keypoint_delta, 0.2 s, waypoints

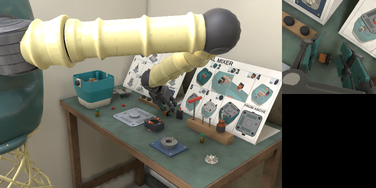R 130 532 1266, 38 72 58, 84 0 -54, 45. Camera 1383, 0 35 94, 100 0 0

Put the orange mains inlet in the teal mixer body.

R500515500509499493489499506
